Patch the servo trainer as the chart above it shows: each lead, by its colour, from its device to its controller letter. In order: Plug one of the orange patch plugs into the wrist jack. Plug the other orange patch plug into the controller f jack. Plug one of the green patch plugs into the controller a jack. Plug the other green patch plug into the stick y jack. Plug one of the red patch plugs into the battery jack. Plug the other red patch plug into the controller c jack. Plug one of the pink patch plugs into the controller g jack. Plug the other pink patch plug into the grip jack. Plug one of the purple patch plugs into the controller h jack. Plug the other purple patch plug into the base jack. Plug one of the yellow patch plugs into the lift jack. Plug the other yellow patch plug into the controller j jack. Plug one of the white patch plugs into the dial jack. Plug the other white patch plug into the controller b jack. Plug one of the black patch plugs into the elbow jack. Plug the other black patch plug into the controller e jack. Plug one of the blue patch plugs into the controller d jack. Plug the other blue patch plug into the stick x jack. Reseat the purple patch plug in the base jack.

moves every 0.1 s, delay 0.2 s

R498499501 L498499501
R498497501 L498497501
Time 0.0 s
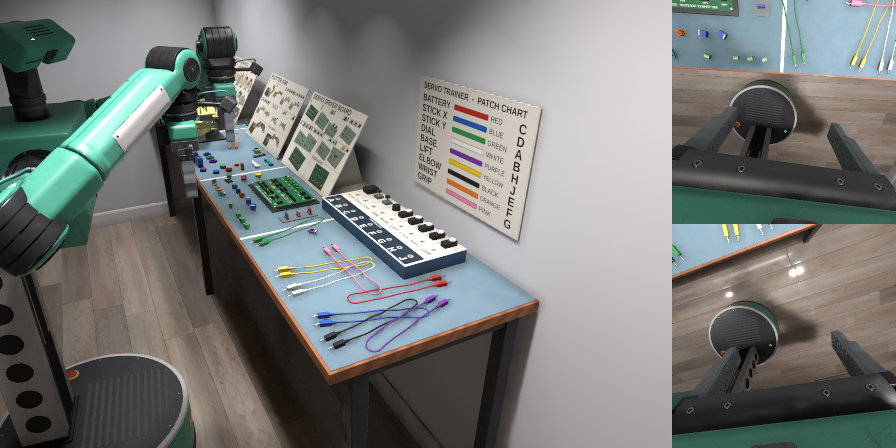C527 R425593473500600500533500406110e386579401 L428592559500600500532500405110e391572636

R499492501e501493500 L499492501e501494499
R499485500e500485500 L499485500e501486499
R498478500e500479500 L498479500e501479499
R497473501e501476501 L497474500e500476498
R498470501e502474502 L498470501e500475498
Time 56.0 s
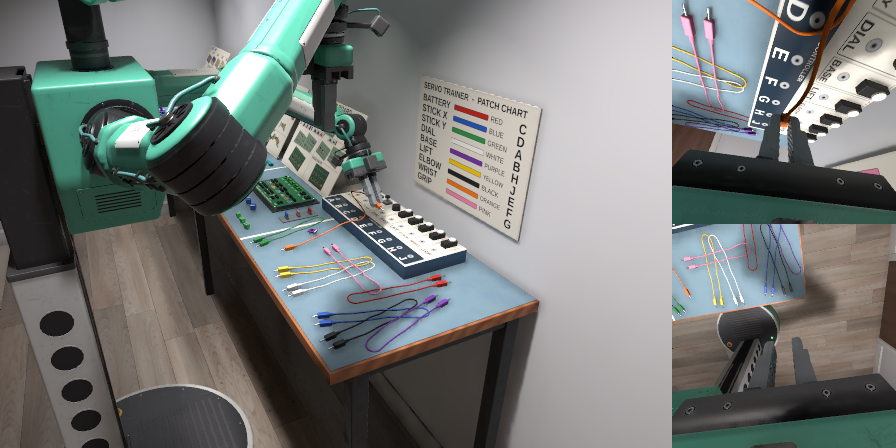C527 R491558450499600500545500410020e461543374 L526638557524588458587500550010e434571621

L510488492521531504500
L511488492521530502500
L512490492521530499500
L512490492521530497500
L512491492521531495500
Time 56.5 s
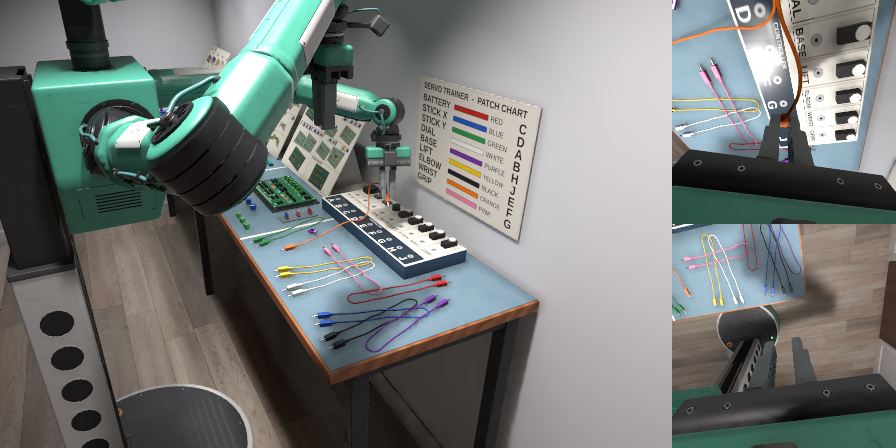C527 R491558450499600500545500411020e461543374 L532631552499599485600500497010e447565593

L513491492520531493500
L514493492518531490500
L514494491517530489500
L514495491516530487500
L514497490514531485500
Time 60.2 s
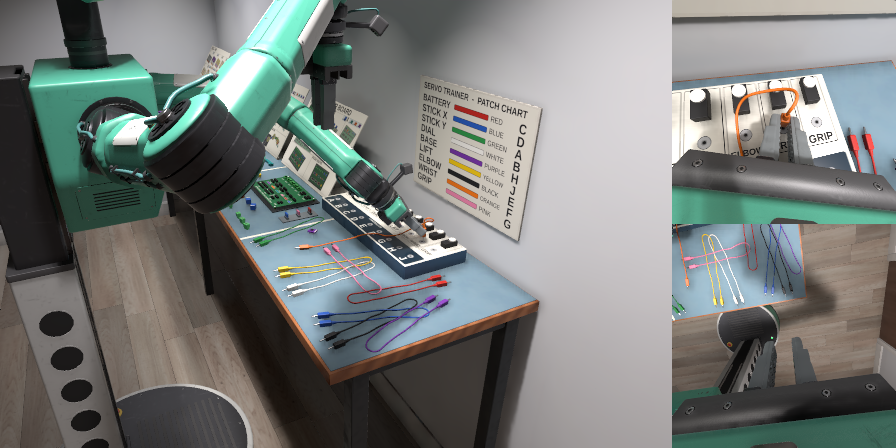C527 R491558450499600500545500411020e462543374 L553651540571570509512501401010e448574588

L498498500
L498497500
hold
hold
hold
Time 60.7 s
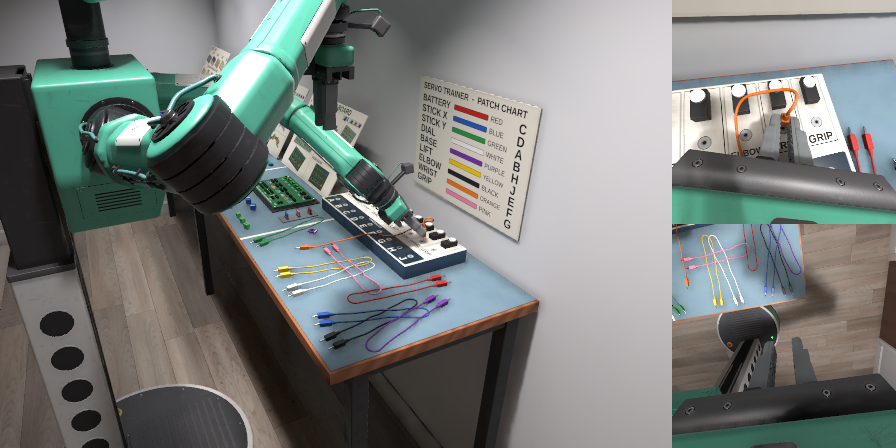C527 R491558450499600500545500410020e461543374 L553651540570571508512500401010e448573588

L499498501
hold
hold
L500498500
L500499500
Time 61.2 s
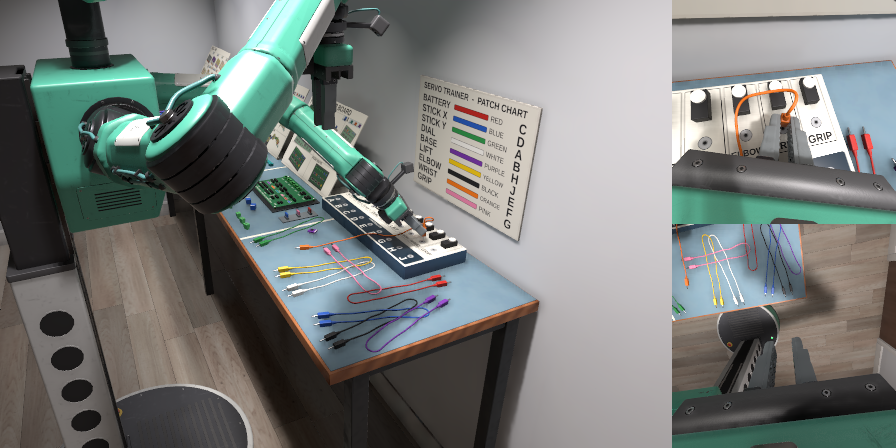C527 R491558450499600500545500411020e461543374 L553651540570571508512500401010e448573588

L499500500
L499503501
L499506501
L498507500
hold
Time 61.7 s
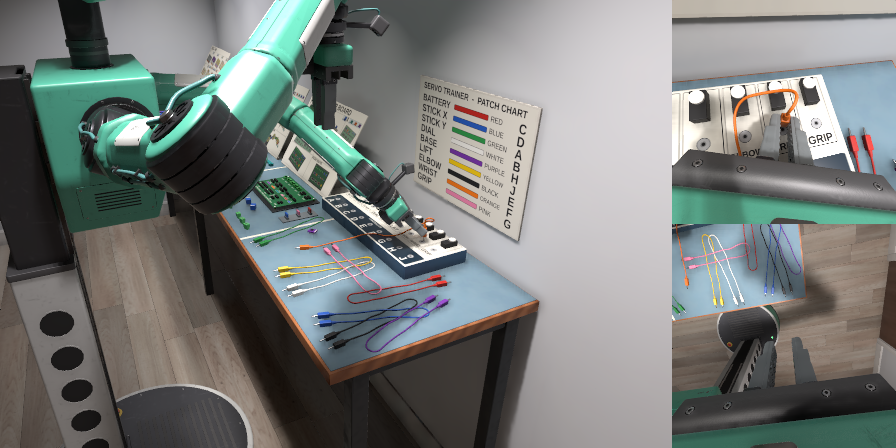C527 R491558450499600500545500411020e461543374 L553651540570570508512500401010e448574588

hold
L499501501
L498495501
L498491501
L498488500
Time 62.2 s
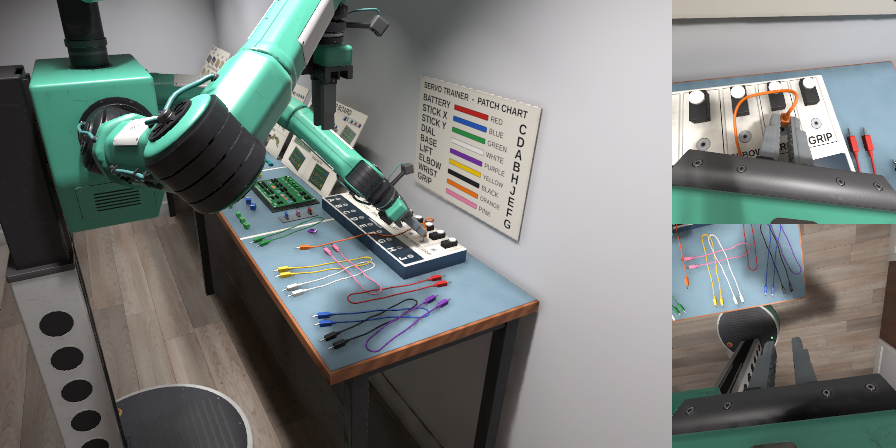C527 R491558450499600500545500410020e461543374 L553651540570571508512500401010e448573588

L498491500
hold
hold
hold
hold
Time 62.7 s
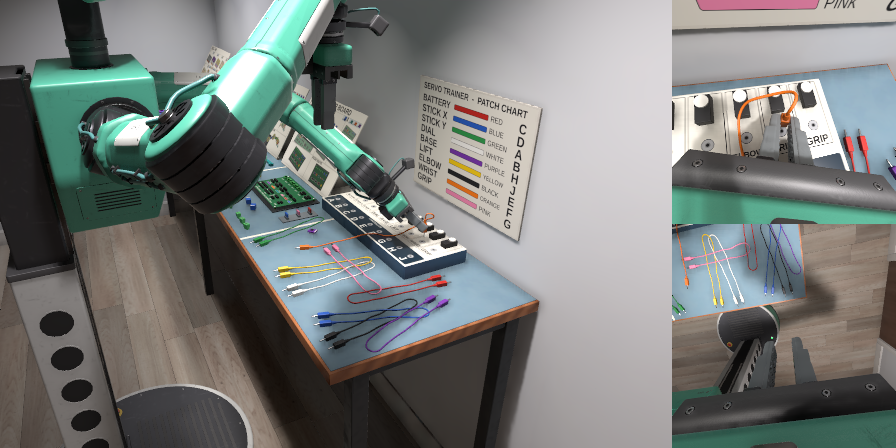C527 R491558450499600500545500411020e461543374 L553648540570571508512500401010e448571588

L497501500
L495503499
L496504499
L497504499
L498503500
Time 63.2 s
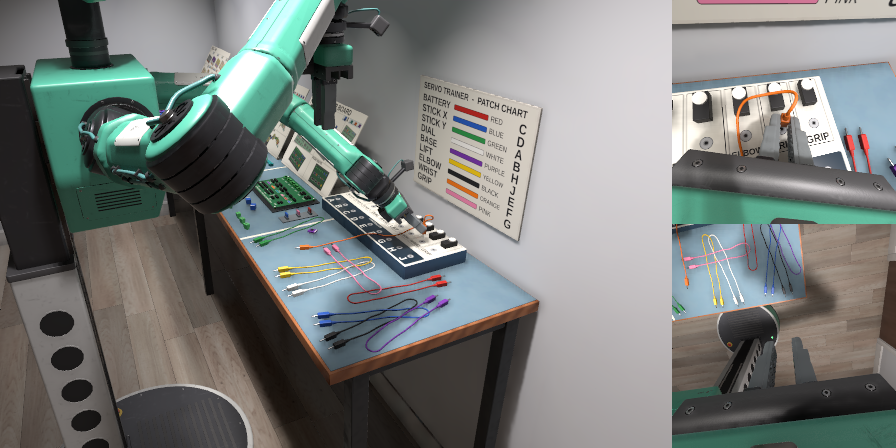C527 R491558450499600500545500411020e461543374 L553650540570571508512500401010e448572588

L498503500
L498505500
L498507500
L499510501
L499513500
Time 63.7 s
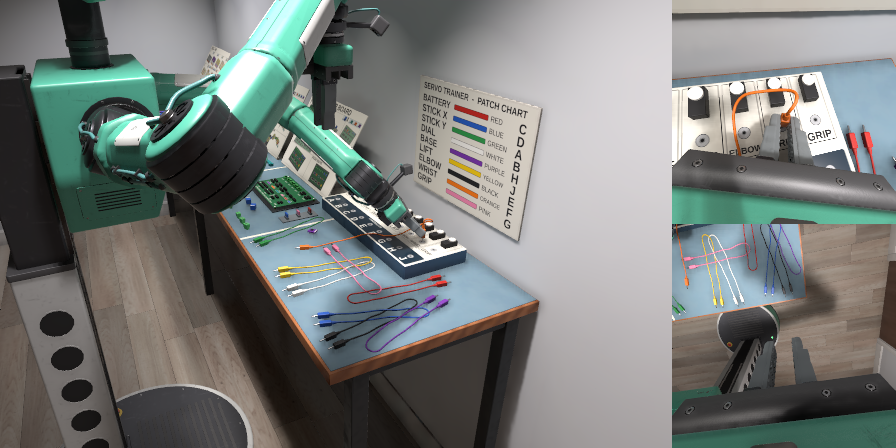C527 R491558450499600500545500411020e461543374 L552652540570571509512500401010e448574588

L499514500
L499516500
L499513500
L499512501
L499507501
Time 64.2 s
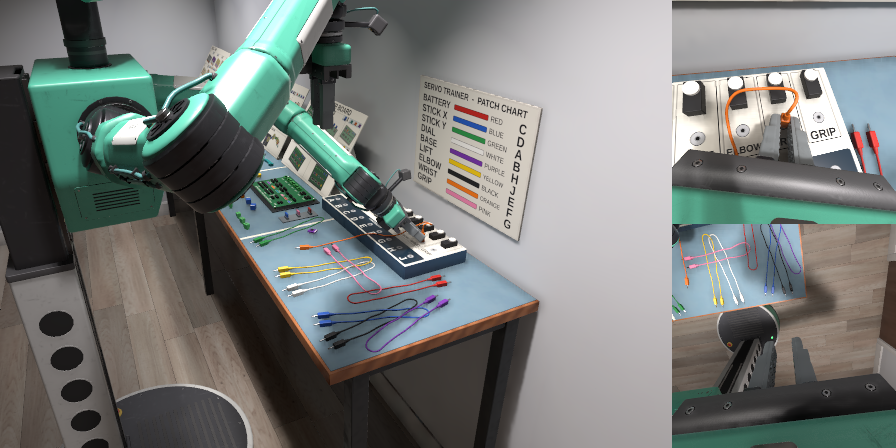C527 R490557450499600500545500411020e462543374 L552655540572569509512501401010e448577587

L499502501
L499501500
hold
hold
hold
